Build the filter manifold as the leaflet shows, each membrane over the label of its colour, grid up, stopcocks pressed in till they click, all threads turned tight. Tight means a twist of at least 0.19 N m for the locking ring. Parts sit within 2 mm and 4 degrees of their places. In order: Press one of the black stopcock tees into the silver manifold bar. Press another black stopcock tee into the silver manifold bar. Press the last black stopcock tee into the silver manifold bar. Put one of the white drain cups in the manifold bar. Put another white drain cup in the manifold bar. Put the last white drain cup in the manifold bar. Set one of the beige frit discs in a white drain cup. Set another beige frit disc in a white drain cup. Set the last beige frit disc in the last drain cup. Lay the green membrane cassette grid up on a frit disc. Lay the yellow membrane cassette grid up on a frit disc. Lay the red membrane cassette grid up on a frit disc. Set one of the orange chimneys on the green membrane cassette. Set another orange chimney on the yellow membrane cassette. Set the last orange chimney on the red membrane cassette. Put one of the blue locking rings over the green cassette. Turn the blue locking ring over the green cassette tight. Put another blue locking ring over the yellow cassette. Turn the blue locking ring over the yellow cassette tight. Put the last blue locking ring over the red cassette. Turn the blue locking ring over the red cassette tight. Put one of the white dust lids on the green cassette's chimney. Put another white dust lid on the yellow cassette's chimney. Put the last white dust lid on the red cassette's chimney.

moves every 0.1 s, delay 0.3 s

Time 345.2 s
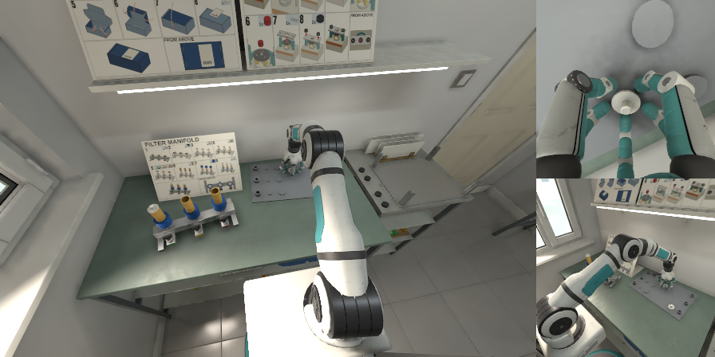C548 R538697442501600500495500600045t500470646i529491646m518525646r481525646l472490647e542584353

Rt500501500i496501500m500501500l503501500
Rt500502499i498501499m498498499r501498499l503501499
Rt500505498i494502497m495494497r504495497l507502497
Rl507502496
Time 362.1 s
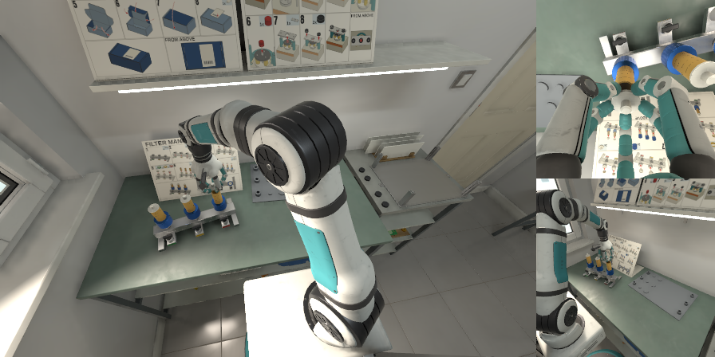C548 R452645372501600500432500573035t500476647i524493646m515521647r484521647l476492647e517540304

hold
R503499499i495501498l507504497
hold
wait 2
R501504499
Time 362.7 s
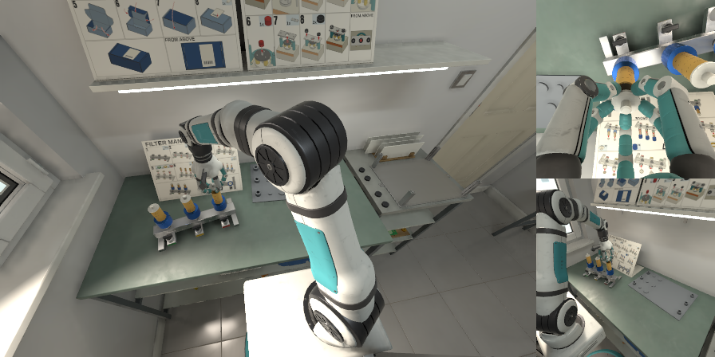C548 R453645372501600500432500573035t500476647i524493646m515521647r484521647l476493647e517540304

R501509499
R501510499
R502509499
R502507498500500501500
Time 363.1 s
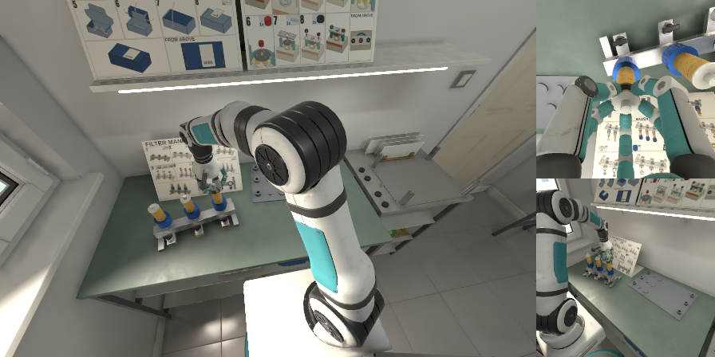C548 R453647372500600500432500573035t500476647i524493646m515521647r484521647l476493647e516541304

R501506499
hold
hold
R502499499
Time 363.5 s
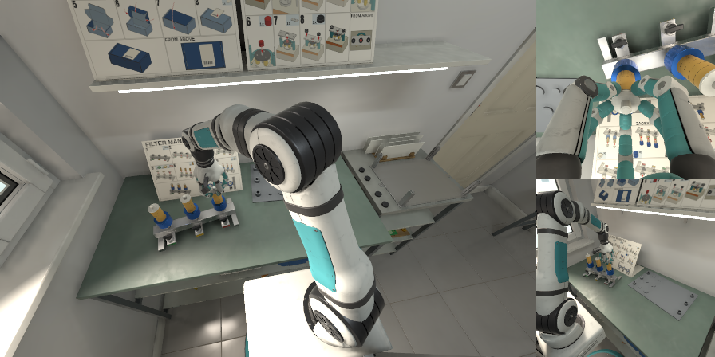C548 R453651371500600500432500573035t500476647i524493646m515521647r484521647l476493647e515541305

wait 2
R501499499
Rt500504499i496501499m495494497r504495498l506502498
Rt500501499i499500499m498498499r501498499l502501499
Rt500500499i501500500m500501500r500501500l499500500
Rt500499500m500501500
Ri501500500m500501500r500501500l499500500
Rt500499500m501501500r499501500
Rt500497500i503499500m502502500r498502500l497499500
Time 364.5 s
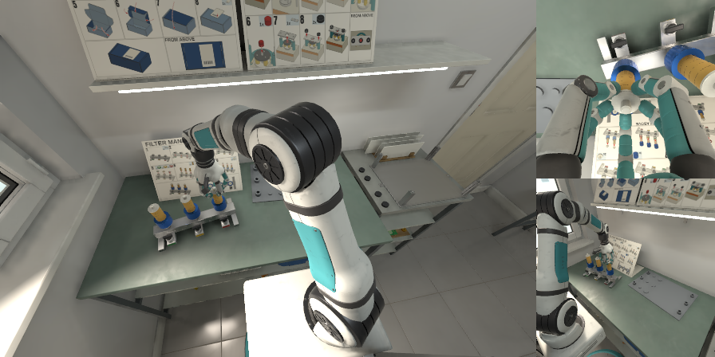C548 R453651371500600500432500573038t500475647i525492646m516522648r484523647l475492648e515542305

Rt500493500i506498500m503505500r496505500l494498500
Rm503504499l494498499
Rr499502499l497499499
Rm500501499
hold
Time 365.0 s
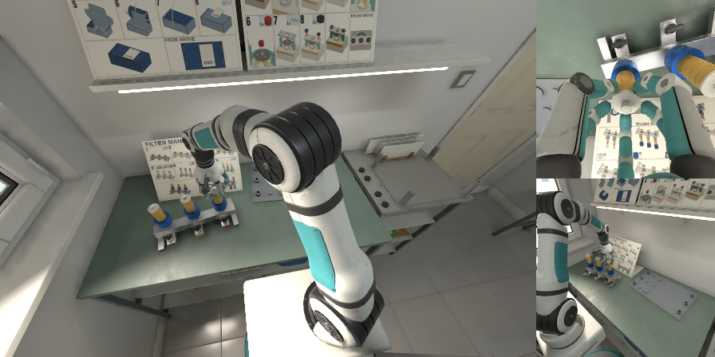C548 R453651371500600500432500573048t500469647i530491646m519526647r481527647l470491647e515542305

R501497499
R501490499
R502481499t500499499i501499500m501501500r499501500l499499500
R502474498500499500500t500495499i504498500m503503500r497504500l495498500
R504471497500498500500t500492500i508497500m505506500r495506500l492497500
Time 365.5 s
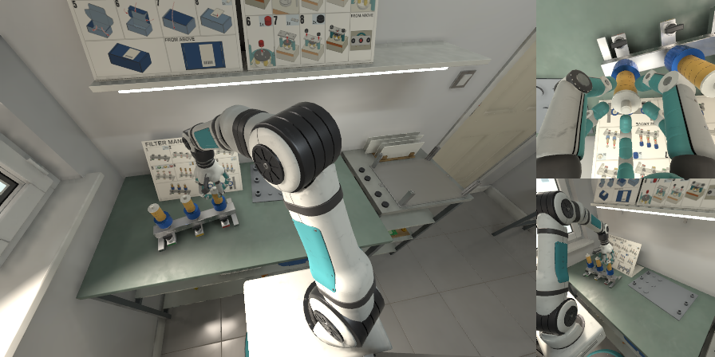C548 R453651371500600500432500573049t500468647i531490646m519527646r481527646l469490647e516541305

R508477492500496500500t500490500i510497500m506508500r494508500l490497500
R514487485500493500500t500489500i511497500m507509500r493509500l489496500
R521494477500488500500t500489500i511497500m507509500r493509500l489496500
R527498472500484500500t500491500i509497500m506508500r494508500l491497500
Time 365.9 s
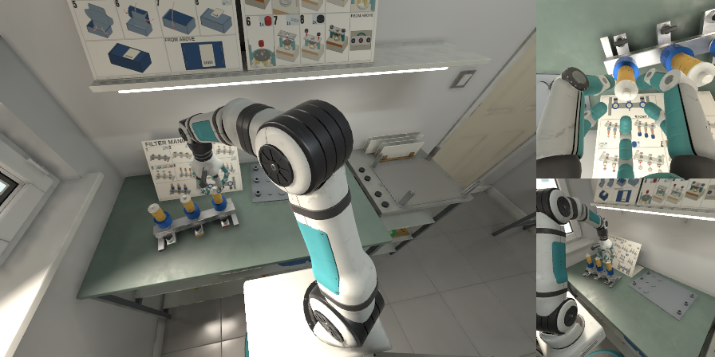C548 R453641371500600500431500572058t500463646i535489647m521530646r479530646l465489647e518539302

R530499468500483500500l494498500
R532500467500482500500
R532500467500481500500
R532500467500482499500
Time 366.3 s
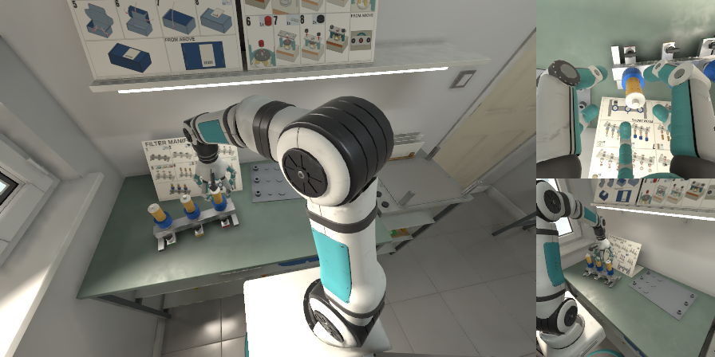C548 R463638361500600500418500557086t500449647i548485647m530541647r470541646l452484647e529533291

R531500467500482499500
R531500467499482499500
R530500469499483500500
R526500473500485500500
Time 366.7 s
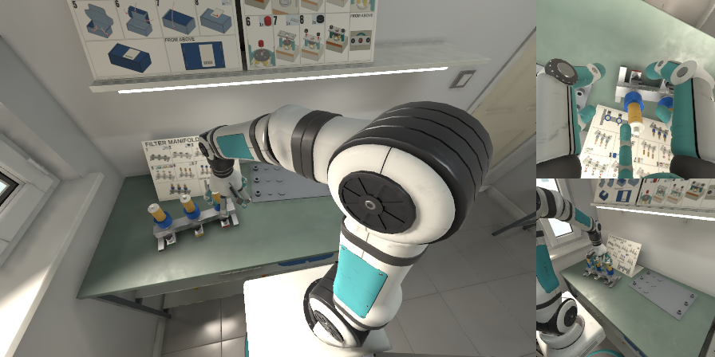C548 R476638347500600501405499532089t500447646i550484647m531542647r469543646l450484647e540529278

R520500479500489500500
R514499486499492499500
R508499493
R503500498500499500500
